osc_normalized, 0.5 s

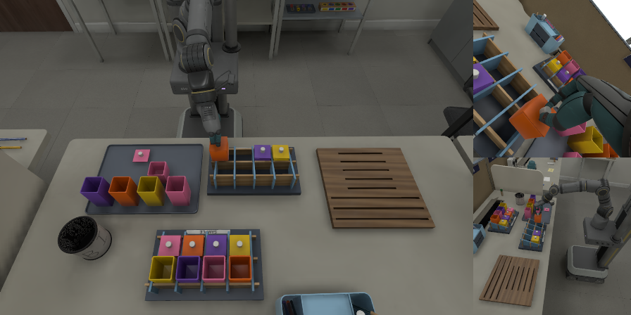R 594 130 149, 1 6 -100, 99 14 1, 2, tips 13 28 104, 14 49 105, 6 37 53. Base. Camera 1009 188 694, -55 -1 -83, 0 100 -1

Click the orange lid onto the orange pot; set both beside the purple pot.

[-0.098, 0.324, -0.041, 0.058, 0.001, -0.003, 1.00, 0.000, 0.000, 0.000, 0.000, 0.000, 0.000, 0.000, 0.000, 0.000, 0.000, 0.000, 0.000]
